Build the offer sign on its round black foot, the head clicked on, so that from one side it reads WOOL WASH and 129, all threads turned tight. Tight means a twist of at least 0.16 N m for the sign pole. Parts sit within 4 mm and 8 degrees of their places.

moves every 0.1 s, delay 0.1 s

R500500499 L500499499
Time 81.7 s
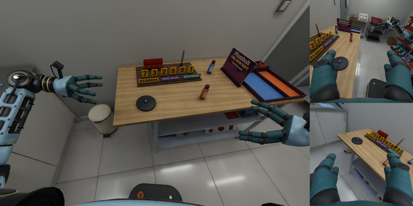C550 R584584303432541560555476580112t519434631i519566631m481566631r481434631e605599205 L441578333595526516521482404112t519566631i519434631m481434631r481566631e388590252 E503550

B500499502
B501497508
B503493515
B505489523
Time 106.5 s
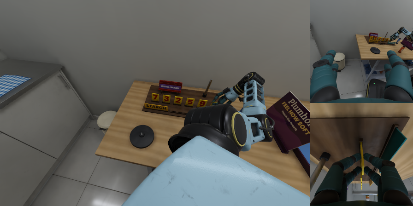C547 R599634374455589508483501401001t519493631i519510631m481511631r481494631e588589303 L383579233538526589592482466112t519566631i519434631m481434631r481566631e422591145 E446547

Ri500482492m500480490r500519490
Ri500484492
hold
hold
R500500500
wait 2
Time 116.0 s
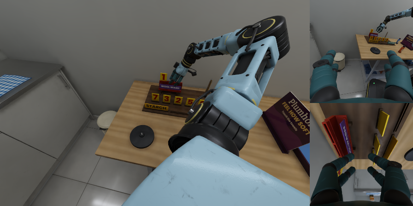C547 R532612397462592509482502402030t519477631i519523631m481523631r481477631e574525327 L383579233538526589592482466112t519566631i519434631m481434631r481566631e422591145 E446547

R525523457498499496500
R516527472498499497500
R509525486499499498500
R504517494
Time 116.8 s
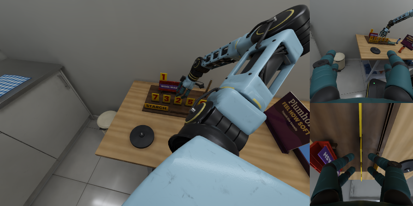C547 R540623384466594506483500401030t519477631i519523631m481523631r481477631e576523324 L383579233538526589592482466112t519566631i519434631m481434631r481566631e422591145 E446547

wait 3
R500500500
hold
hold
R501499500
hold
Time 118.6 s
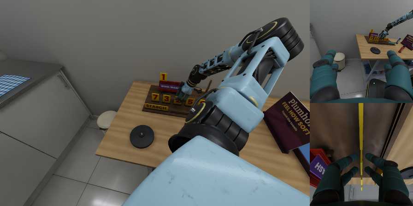C547 R540634384466594506483501401013t519487631i519516631m481514631r481486631e576529328 L383579233538526589592482466112t519566631i519434631m481434631r481566631e422591145 E446547

Rt500505500m500495500
R500499499t500505500i500495500m500495500r500505500
Rt500505500i500494500m500495500r500505500
Rt500501500i500494500m500499500
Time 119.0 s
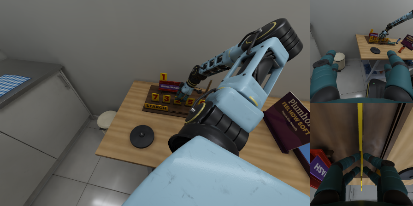C547 R540634385466594507483501401002t519492632i519510631m481509631r481491631e576529328 L383579233538526589592482466112t519566631i519434631m481434631r481566631e422591145 E446547

Rt500503498i500496498m500496498r500503498
Rt500508496i500489494m500489495r500510495
Rt500513493i500483490m500482490r500516491
Rt500514493i500481490m500481490r500518491
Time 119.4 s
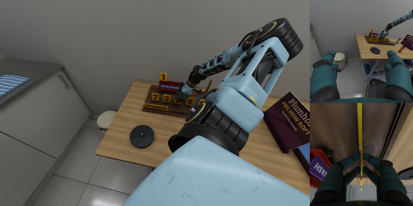C547 R540634385466594507483501401000t519493631i519509631m481508631r481492631e576529328 L383579233538526589592482466112t519566631i519434631m481434631r481566631e422591145 E446547

hold
hold
R500489499
R501477500
R501462501
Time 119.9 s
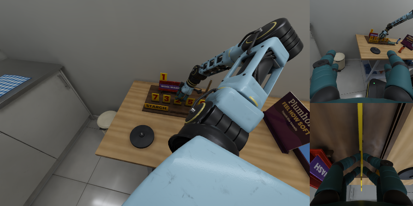C547 R540632385466594507483501401000t519494631i519508631m481507630r481493630e576528327 L383579233538526589592482466112t519566631i519434631m481434631r481566631e422591145 E446547

R501451503500500501500
R499444509
R496442518500500502500
R490450532501500503500
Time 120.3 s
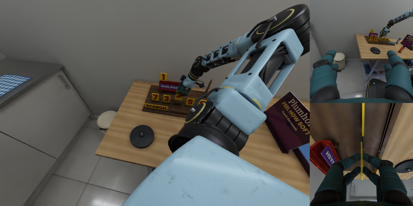C547 R540617387466594507483501401000t519494631i519508631m481507630r481493630e576520323 L383579233538526589592482466112t519566631i519434631m481434631r481566631e422591145 E446547

R484462544502500505500
R479476554502500506500
R477486558503500506500
R480495558503501505500
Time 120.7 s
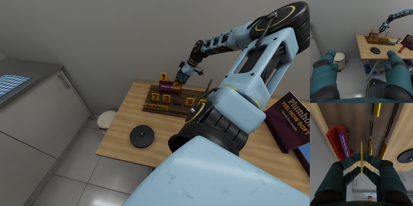C547 R534606401462592508483502401000t519494631i519508631m481507630r481493630e572526330 L383579233538526589592482466112t519566631i519434631m481434631r481566631e422591145 E446547

R486501554503501505500
R494507546
R500511536e484551523
R506511523501502501500
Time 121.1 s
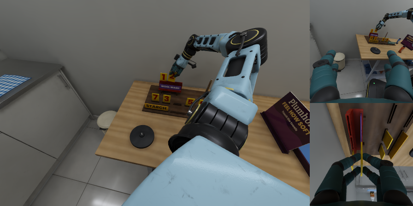C547 R529605417458590509484503401000t519494631i519508631m481507630r481493630e567542339 L383579233538526589592482466112t519566631i519434631m481434631r481566631e423591145 E446547

hold
hold
R503501501
hold
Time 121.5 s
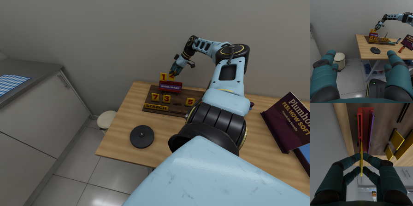C547 R530608421457590510482503402000t519494631i519508631m481507630r481493630e565547341 L383579233538526589592482466112t519566631i519434631m481434631r481566631e423591145 E446547

hold
hold
R500502500500498500500
R501505500500497500500
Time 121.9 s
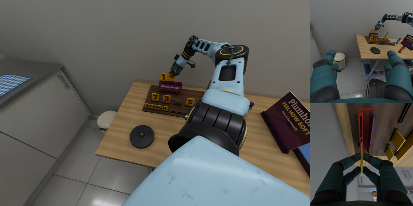C547 R530608422457590511482503402000t519494631i519508631m481507630r481493630e565548341 L383579233538526589592482466112t519566631i519434631m481434631r481566631e423591145 E446547

R502507500
R501507499
R501505499
R500504499
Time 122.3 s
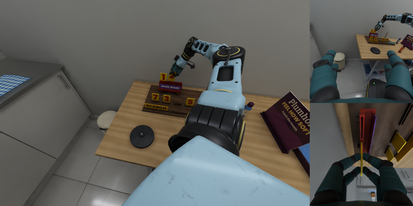C547 R530610422457590509485503401000t519494631i519508631m481507630r481493630e563549342 L383579233538526589592482466112t519566631i519434631m481434631r481566631e423591145 E446547

hold
R500501499
Rt500512495i500481490r500517491
hold
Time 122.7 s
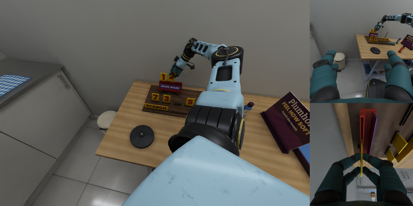C547 R530612422457590509485503401000t519494631i519508631m481507630r481493630e563549342 L383579233538526589592482466112t519566631i519434631m481434631r481566631e423591145 E446547

hold
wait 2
R500499498
R500499497
hold
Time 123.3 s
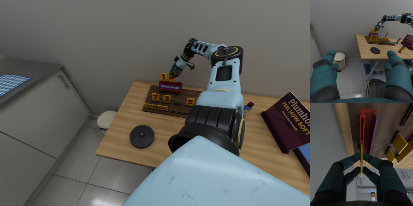C547 R530612422457590509485503401000t519494631i519508631m481507630r481493630e563549342 L383579233538526589592482466112t519566631i519434631m481434631r481566631e423591145 E446547

hold
hold
hold
hold
